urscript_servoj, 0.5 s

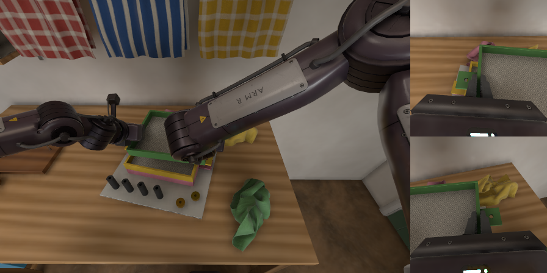R joints 121 -3 -124 106 -69 -23 27, 542 -10 153, 73 -13 -67, -17 -99 1, 8. L joints 106 66 -116 119 -37 -30 -59, 582 231 152, 73 -12 -67, -16 -99 0, 8. Torso joints 686. Base. Head 0 47. Camera 136 3 597, 68 0 -73, 0 -100 0
servoj([2.1086, -0.0443, -2.1672, 1.8473, -1.2098, -0.3964, 0.4637]) # right
rq_move(237) # right
servoj([1.8515, 1.1605, -2.0268, 2.0713, -0.6522, -0.5150, -1.0381]) # left
rq_move(237) # left
set_torso([0.686])
set_base([0.000, 0.000, 0.0000])
set_head([-0.0007, 0.8198])

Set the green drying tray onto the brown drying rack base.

servoj([2.2575, 0.2706, -2.2312, 2.0156, -1.0271, -0.4155, 0.1576]) # right
rq_move(255) # right
servoj([1.9363, 0.8850, -1.9266, 2.0876, -0.9941, -0.5837, -0.5469]) # left
rq_move(255) # left
set_torso([0.685])
set_base([0.000, 0.000, 0.0001])
